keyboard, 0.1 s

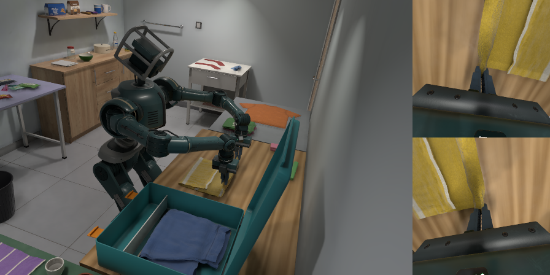R 154 779 1133, 8 99 8, 93 -5 -35, 5. L 237 782 1366, 0 99 -11, -93 4 35, 4. Base. Camera 1646, 4 45 89, 100 -9 0

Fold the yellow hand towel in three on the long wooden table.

R> a9 r8 w3 l1 z2 L> a9 r8 w3 l1 x4
